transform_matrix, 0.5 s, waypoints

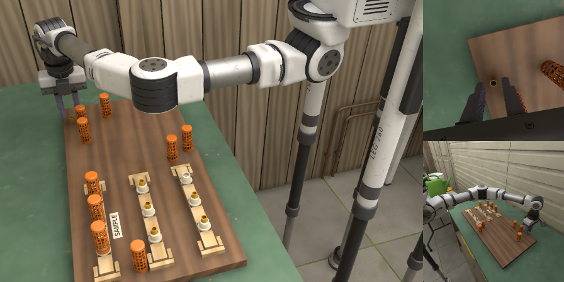R 786 -272 57, 1 -1 -100, -100 0 -1, 27. Base. Camera 708 753 702, -24 -75 -62, -95 30 0
matrix: 0.005 -1.000 0.005 0.786 -1.000 -0.005 -0.006 -0.272 0.006 -0.005 -1.000 0.057; gripper: 0.027
base: 0.000 0.000 0.000

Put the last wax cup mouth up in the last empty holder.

matrix: 0.005 -1.000 0.005 0.786 -1.000 -0.005 -0.006 -0.272 0.006 -0.005 -1.000 0.043; gripper: 0.010
